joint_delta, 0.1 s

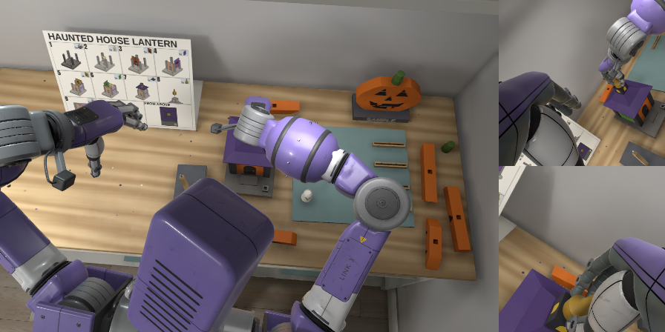R joints 135 26 -102 98 70 -70 74, 577 -22 236, -2 1 -100, 100 6 -1, 19, tips 15 30 124, 24 64 125, 6 64 124, -10 43 56. L joints 147 55 -53 114 109 -108 43, 351 180 501, 0 1 -100, -91 42 0, 96, tips 15 12 123, 21 -106 124, 4 -106 125, -13 -107 122. Torso joints 414. Base. Camera 111 -113 1146, 36 8 -93, 20 -98 0

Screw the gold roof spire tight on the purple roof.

R515410484440514340752485t503523492i498489496m500490496r500500500 L503498501496500498499500 T498 B500500500
